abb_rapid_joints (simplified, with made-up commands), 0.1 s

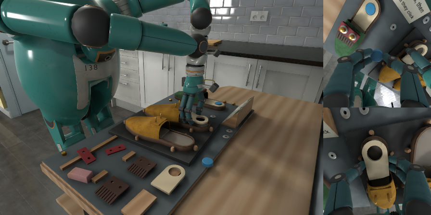R joints 97 11 -85 59 -92 78 -19, 502 83 861, 5 -3 -100, -7 -100 3, 49, tips 0 -34 146, 12 32 146, -12 33 147. L joints 107 67 -104 109 -78 66 6, 442 213 933, 0 0 -100, 61 -79 0, 22, tips 0 21 145, 12 -18 147, -12 -18 146. Torso joints 477. Base. Camera 778 -489 1192, -53 73 -43, 81 58 0
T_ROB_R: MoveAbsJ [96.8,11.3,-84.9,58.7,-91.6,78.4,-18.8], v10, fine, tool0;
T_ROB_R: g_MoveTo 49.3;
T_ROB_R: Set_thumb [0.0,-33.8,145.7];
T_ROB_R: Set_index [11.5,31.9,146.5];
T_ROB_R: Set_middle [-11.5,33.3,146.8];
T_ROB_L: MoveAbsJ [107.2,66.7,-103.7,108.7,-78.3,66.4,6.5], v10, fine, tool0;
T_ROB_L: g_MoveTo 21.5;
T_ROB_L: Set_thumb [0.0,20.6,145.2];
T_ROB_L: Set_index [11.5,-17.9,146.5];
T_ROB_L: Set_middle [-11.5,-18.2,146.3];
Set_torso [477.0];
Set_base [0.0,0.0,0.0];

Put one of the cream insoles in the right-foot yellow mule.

T_ROB_R: MoveAbsJ [96.7,11.1,-85.0,58.5,-91.7,78.3,-18.8], v20, fine, tool0;
T_ROB_R: g_MoveTo 46.5;
T_ROB_R: Set_thumb [0.0,-32.9,145.5];
T_ROB_R: Set_index [11.5,32.1,146.4];
T_ROB_R: Set_middle [-11.5,31.2,146.6];
T_ROB_L: g_MoveTo 6.5;
T_ROB_L: Set_thumb [0.0,15.8,144.4];
T_ROB_L: Set_index [11.5,-14.6,145.0];
T_ROB_L: Set_middle [-11.5,-15.0,145.2];
Set_base [-0.1,0.0,0.0];
